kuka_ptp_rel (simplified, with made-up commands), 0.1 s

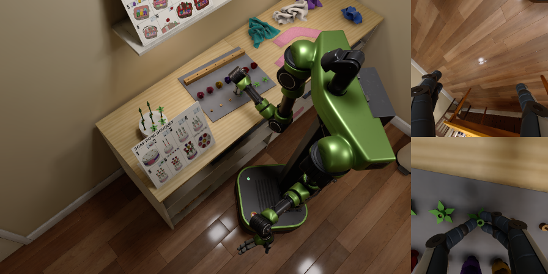R joints 48 -10 126 -41 -108 -108, 233 -488 858, 2 1 -100, 71 70 2, 5, tips 0 -12 142, 12 9 145, -12 10 145. L joints 33 -23 126 -28 -108 -33, 281 427 804, 33 34 -88, -94 6 -33, 126, tips 0 75 145, 12 -74 147, -12 -74 147. Torso joints 605. Base. Camera 546 596 2367, -4 -46 -88, -100 8 1

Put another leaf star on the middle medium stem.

R: PTP_REL {A1 -0.72, A2 0.44, A3 0.42, A4 -0.03, A5 -0.20, A6 -1.18}
R: GRIP(0.0)
R: SET_thumb({thumb_x 0.0, thumb_y -2.0, thumb_z 1.5})
R: SET_index({index_x 0.0, index_y 1.5, index_z 1.0})
R: SET_middle({middle_x 0.0, middle_y 2.0, middle_z 1.0})
